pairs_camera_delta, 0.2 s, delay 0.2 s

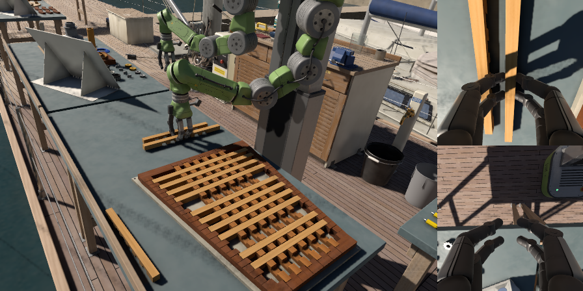R -282 -425 1694, -7 85 52, 58 46 -67, 23, tips 18 -19 146, 18 19 146, -18 19 146, -18 -19 146. L -150 -39 1209, -7 85 53, 59 47 -66, 12, tips 18 14 146, 18 -13 146, -18 -13 146, -18 14 146. Base. Camera 633, 7 -85 -52

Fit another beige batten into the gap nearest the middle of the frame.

R: position x=+0 y=+0 z=+0 grip=-1 thumb thumb_x=+0 thumb_y=+0 thumb_z=+1 index index_x=+0 index_y=+0 index_z=+0 middle middle_x=+0 middle_y=+0 middle_z=+0 ring ring_x=+0 ring_y=+0 ring_z=+0 | L: position x=+2 y=-29 z=-19 rotation rx=+0.0 ry=+0.0 rz=+0.1 grip=-11 thumb thumb_x=+0 thumb_y=-25 thumb_z=-13 index index_x=+0 index_y=+36 index_z=-22 middle middle_x=+0 middle_y=+36 middle_z=-22 ring ring_x=+0 ring_y=-37 ring_z=-23 | base forward=+0 left=+0 turn_left=+0.0
